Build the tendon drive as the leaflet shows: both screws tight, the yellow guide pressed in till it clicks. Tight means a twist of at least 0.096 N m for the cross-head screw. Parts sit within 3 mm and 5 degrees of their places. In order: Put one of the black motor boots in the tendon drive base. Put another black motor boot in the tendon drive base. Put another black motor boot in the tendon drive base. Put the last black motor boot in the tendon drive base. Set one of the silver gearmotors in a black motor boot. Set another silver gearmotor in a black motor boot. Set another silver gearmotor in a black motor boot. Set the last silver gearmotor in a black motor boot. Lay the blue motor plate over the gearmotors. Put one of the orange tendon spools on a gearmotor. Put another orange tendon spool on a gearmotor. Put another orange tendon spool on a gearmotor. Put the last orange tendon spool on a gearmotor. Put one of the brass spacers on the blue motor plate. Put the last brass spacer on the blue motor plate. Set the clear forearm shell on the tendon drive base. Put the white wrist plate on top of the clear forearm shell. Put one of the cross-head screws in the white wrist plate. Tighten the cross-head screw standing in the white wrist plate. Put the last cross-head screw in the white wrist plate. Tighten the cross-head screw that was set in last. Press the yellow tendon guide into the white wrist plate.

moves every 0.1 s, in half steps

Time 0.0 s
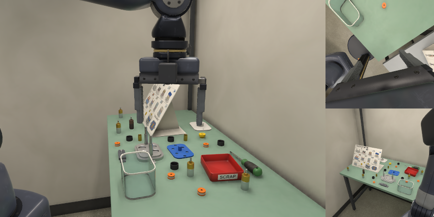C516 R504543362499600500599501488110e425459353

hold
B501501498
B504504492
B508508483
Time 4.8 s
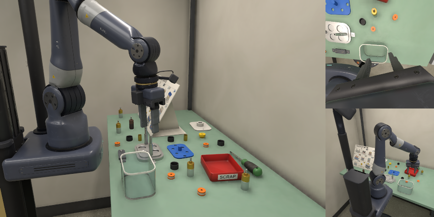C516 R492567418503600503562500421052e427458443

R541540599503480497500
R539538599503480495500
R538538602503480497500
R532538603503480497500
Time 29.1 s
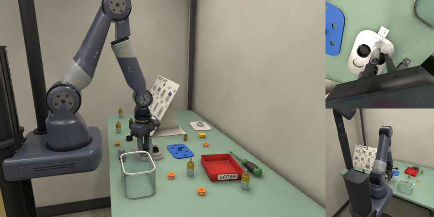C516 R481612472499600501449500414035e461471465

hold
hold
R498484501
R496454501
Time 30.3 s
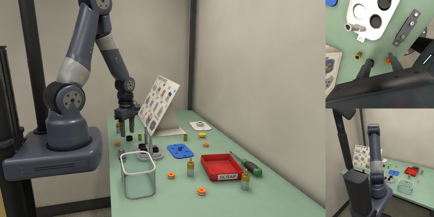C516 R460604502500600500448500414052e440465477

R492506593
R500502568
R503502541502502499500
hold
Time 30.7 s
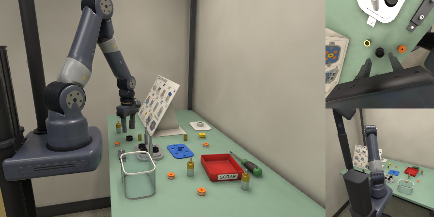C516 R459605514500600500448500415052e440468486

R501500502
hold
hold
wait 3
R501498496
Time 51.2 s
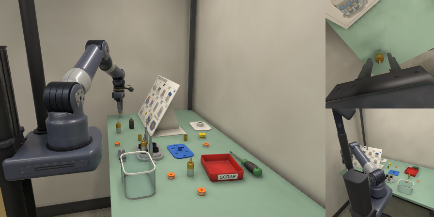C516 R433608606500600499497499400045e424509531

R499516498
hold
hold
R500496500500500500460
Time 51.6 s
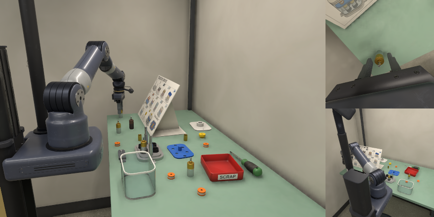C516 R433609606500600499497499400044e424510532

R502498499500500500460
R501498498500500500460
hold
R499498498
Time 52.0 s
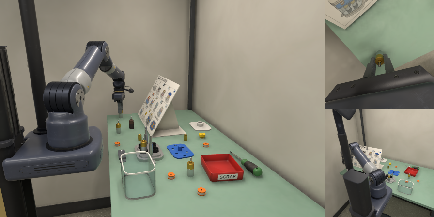C516 R433609606500600499497499400024e424510532

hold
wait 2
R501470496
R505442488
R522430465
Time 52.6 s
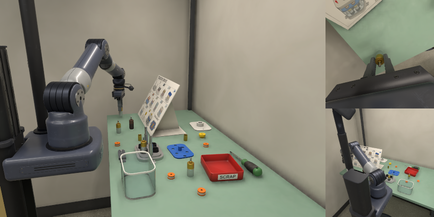C516 R434603605500600499497499400025e424506530

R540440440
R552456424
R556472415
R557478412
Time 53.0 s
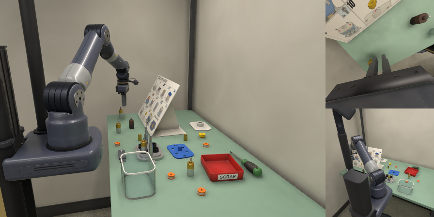C516 R444593590500600499497499400009e429491519

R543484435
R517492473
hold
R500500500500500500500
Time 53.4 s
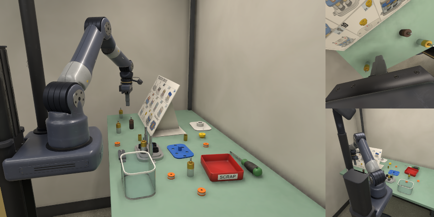C516 R449591582500600499498499400000e431486514

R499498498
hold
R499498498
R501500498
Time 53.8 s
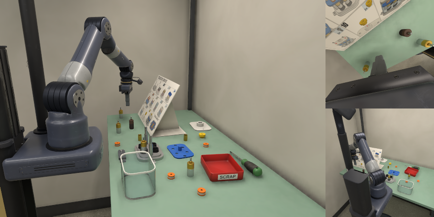C516 R449591582500600499497499400000e431486514

hold
hold
hold
R486498516500500500540
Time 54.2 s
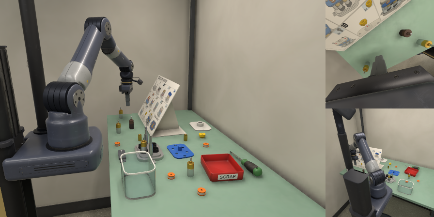C516 R449591582500600499497499400000e431486514

R472498536500500500540
R460498552500500500540
R454498560502500499540
R453496562502500499540
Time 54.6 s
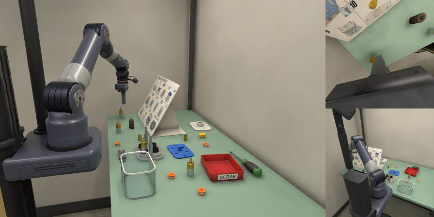C516 R440591595500600500497500400000e428492520

R457496555501500502540
R466498544501500502540
R479500528502500499532
R489498513
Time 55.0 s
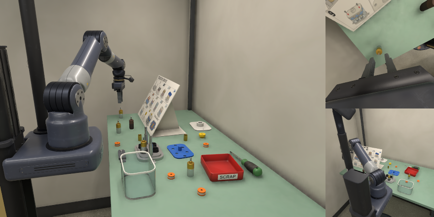C516 R434591603500600500497500400035e424499526

hold
hold
hold
R499520498
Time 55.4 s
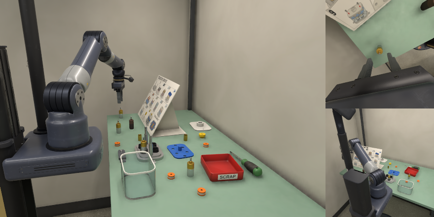C516 R434591604500600500497500400045e424499526

R499542498498500501500
R499548498
R499542498
R499540498
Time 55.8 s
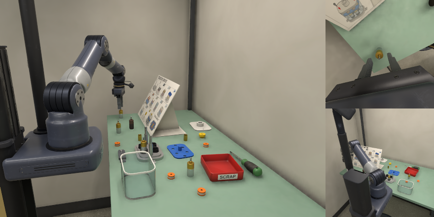C516 R434601604500600499497499400045e424504529

R499540498
R501534498
R501528498
R499516498
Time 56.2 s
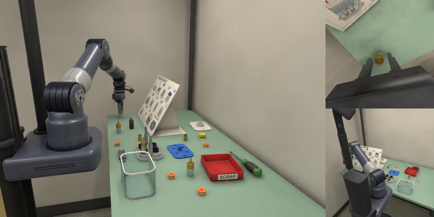C516 R434609603500600499497499400045e425508531

hold
R499498498
R501498498500500500460
R501498498500500500460
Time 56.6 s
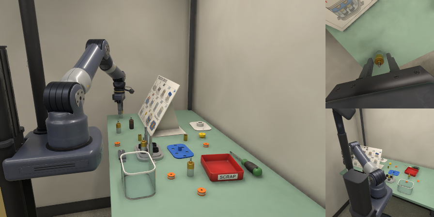C516 R434609603500600499497499400036e425508531

R499498498500500500460
hold
hold
hold
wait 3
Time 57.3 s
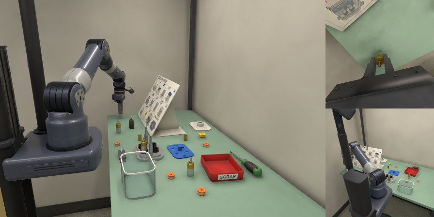C516 R434609603500600499497499400024e425508531

R503468495
R507438488
R525428462
R545440434
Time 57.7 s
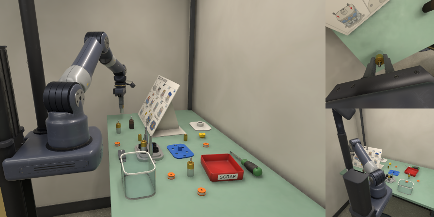C516 R438598598500600499497499400024e426500526

R556456417
R561470409
R562476407500500500500
R562476407
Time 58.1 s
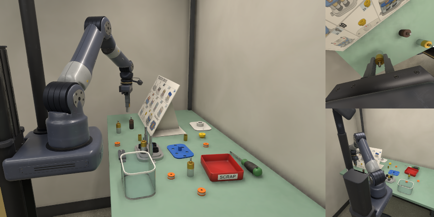C516 R451591579499600500497500400024e431485513

R563476409
R562476407
R562476407
R562476407
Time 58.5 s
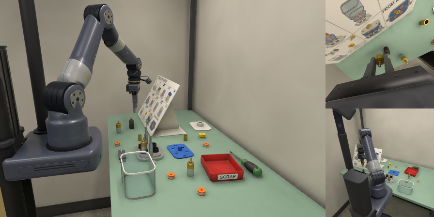C516 R464586559499600500497500400024e436476500

R562476407
R564476406
R561478405
R555482404
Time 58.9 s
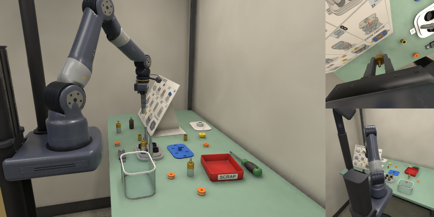C516 R477582539499600500498500400024e440469487

R550488400
R547492396500498500500
R539500392
R533506392
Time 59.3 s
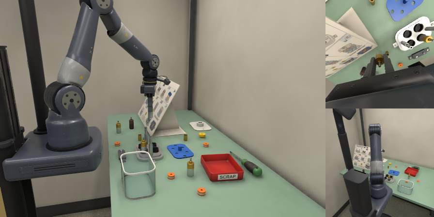C516 R487581516499600501498501400024e442465476

R524514390498500499500
R516520388
R508526392
R502532400
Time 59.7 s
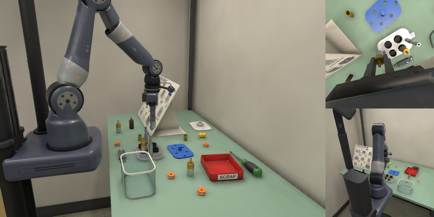C516 R490585496499600500498500400024e442463466

R498538430
R498540463
R500526485
R499508496
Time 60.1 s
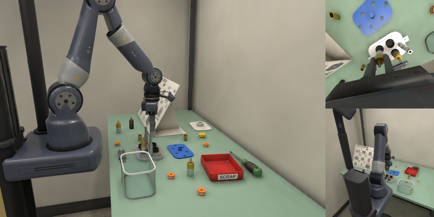C516 R490593486499600500499500400024e447464465

hold
hold
R500520500
R502542499
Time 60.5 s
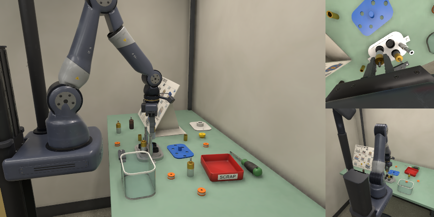C516 R489596486499600500499500400024e448465466

R502542499
R499530498
R498522499
R499520498
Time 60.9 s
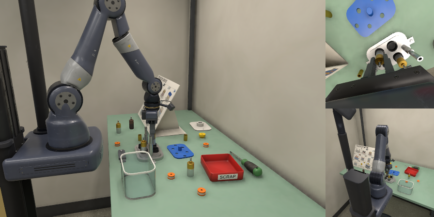C516 R489603486499600500498500400024e455469469

R500518500
R500514500
R499508498
hold
hold
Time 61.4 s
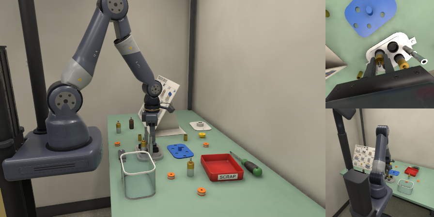C516 R490605486499600500498500400024e457470470

R499506498500500500510
R499506498500500500507
hold
hold
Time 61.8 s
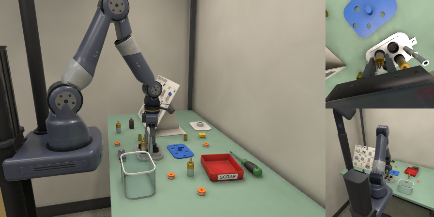C516 R490606486499600500498500400031e458471470

R500484500
R500456500
R495432503500498500500
R488418509500496500500
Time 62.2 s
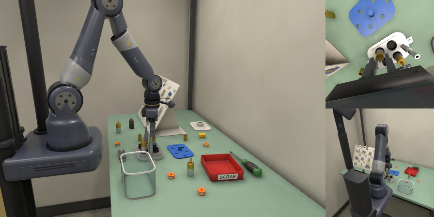C516 R489598486499600500499500400031e451467467

R472428528500494500500
R450458553500492500500
R436484569500490500514
R431494576500490500500
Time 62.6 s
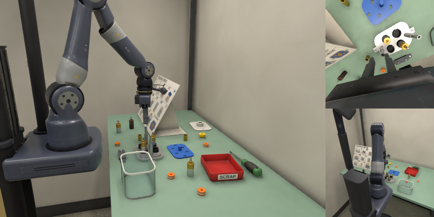C516 R480587497500600499505499400031e438462467

R429498577501490502500
R428498577502490501500
R429498577502492501500
R429498577502492501500
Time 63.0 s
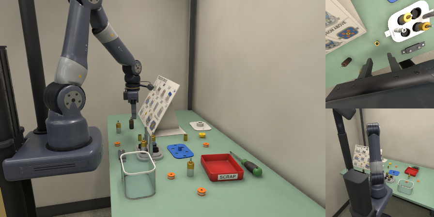C516 R465587513500600499512499401045e432462472

R428500579502490501500
R429500577502490499500
R429500577500492500500
R431502574501492502500
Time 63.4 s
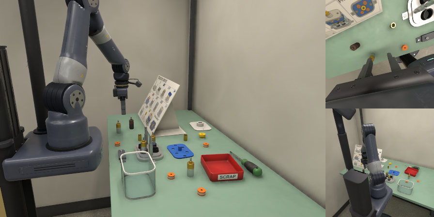C516 R450586530501600499518499402045e428463480

R446514560502492501500
R470528533502492501500
R487528512
hold
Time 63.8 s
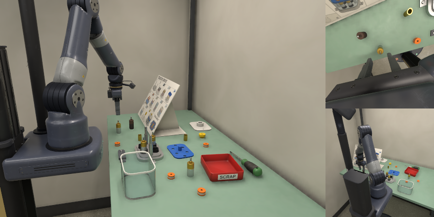C516 R442591539500600500524500403045e426466488

R498502501
hold
hold
R501520496
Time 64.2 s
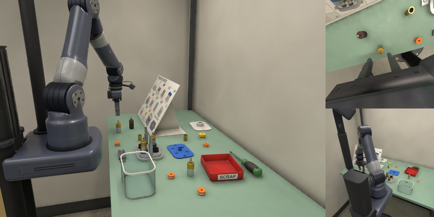C516 R442591540500600500524500403045e426467488

R502542493498500501500
R502548493
R501542496
R501538496
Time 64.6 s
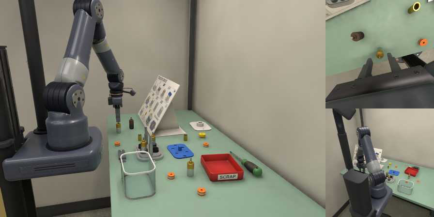C516 R442601539500600499524499403045e429471495

R499538498
R499536498
R499530498
R499516498
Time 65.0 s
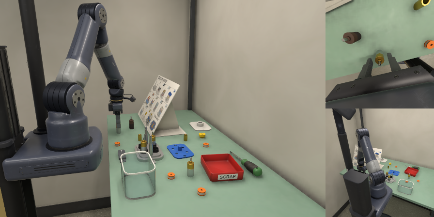C516 R442608539500600499524499403045e430475501

hold
hold
R502498499500500500460
R502498499500500500460
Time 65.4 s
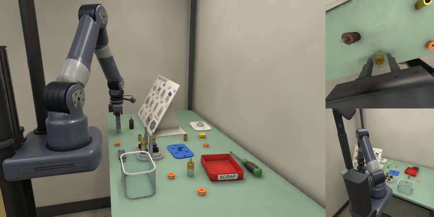C516 R442609539500600499524499403038e431475502

R499498498500500500460
R499498498500500500467
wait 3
R499500498
hold
hold
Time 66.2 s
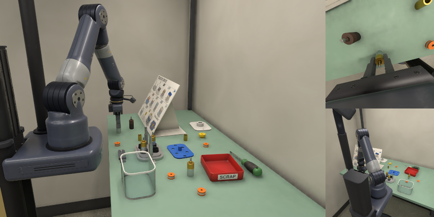C516 R442609539500600499524499403024e431475502

R502468493
R508440485
R527442455
R546458425
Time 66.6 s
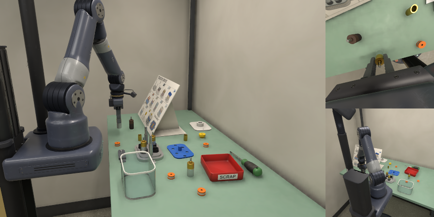C516 R445600534500600499524499403024e430469493

R559474410
R561484405
R561490405500498500500
R563490402
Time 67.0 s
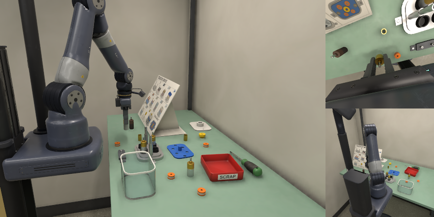C516 R457596515499600500524500403024e434464479

R563490402
R563488402
R561490403
R558490408
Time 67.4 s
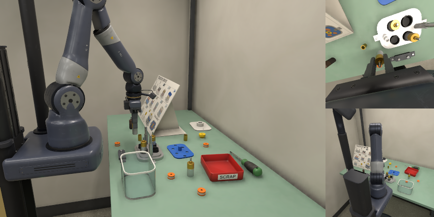C516 R470594495499600501524501403024e438462468

R546492425
R532494448
R517496473
hold
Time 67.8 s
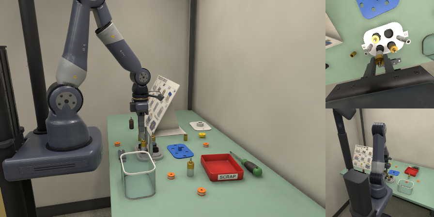C516 R478592483499600500524501403024e439462462

hold
hold
R499522498
R499544498
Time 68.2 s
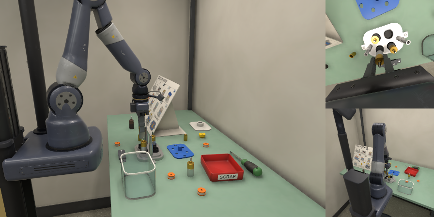C516 R478594483499600500524500403024e441462464

R500544500
R500532500499500498500
R499522498
R498518499
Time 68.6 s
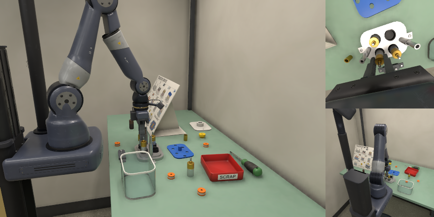C516 R478602483500600500524500403024e449466468

R498518499
R500516500
R499510498
hold
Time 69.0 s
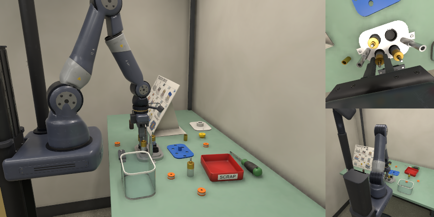C516 R478605483499600500524500403024e452467469

hold
R500504500500500500510
R500504500500500500507
hold
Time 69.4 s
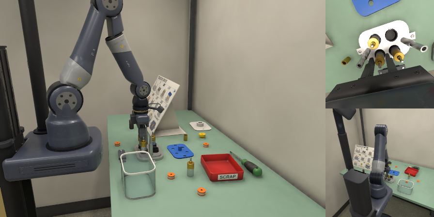C516 R478606483499600499524500403031e452468469

hold
R499484498
R499458498
R503434495
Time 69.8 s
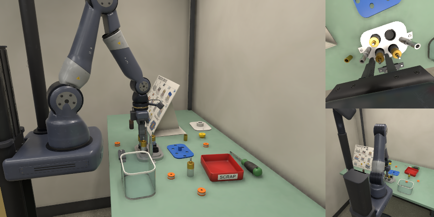C516 R478600483499600500524500403031e448465467

R508420490
R522430473
R546456448
R567480432500500500514
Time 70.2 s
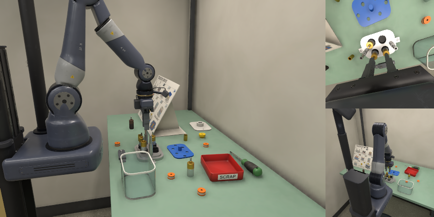C516 R485587476500600500524500403031e438461459

R571494425
R571498423
R571500423
R573500425
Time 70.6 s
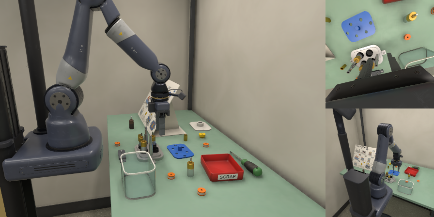C516 R500587460499600501524501403045e446463454

R573500425
R571500425
R569500426
R570502428499502498500
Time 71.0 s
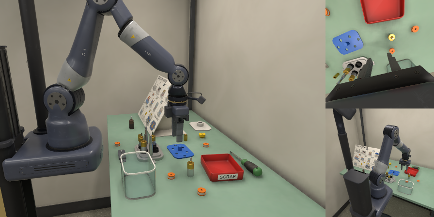C516 R516587444499600501524501403045e456467448

R568504428
R553514442
R529526468
R511526487
